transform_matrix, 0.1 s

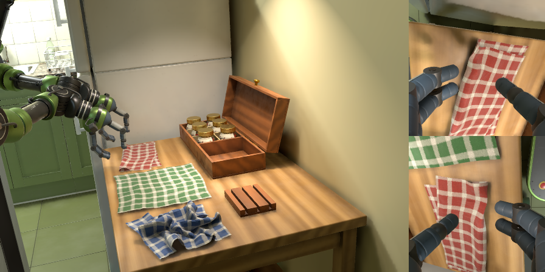R 314 28 70, 37 2 -93, -93 -3 -37, 42, tips 0 -30 145, 12 29 146, -12 29 147. L 323 199 70, 36 7 -93, 92 16 37, 43, tips 0 31 146, 12 -29 147, -12 -29 147. Base. Camera 423 -1239 522, 14 93 -33, 98 -17 -7
right matrix: 0.030 -0.927 0.374 0.314 -1.000 -0.026 0.017 0.028 -0.006 -0.374 -0.927 0.070; gripper: 0.042; thumb: 0.000 -0.030 0.145; index: 0.012 0.029 0.146; middle: -0.012 0.029 0.147
left matrix: -0.177 0.916 0.360 0.323 0.984 0.164 0.069 0.199 0.004 0.367 -0.930 0.070; gripper: 0.043; thumb: 0.000 0.031 0.146; index: 0.012 -0.029 0.147; middle: -0.012 -0.029 0.147
base: 0.000 0.000 0.000

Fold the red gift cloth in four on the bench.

right matrix: 0.030 -0.932 0.362 0.314 -1.000 -0.027 0.014 0.028 -0.003 -0.362 -0.932 0.075; thumb: 0.000 -0.031 0.145; index: 0.012 0.029 0.147; middle: -0.012 0.030 0.147
left matrix: -0.177 0.922 0.343 0.322 0.984 0.164 0.066 0.198 0.004 0.350 -0.937 0.075
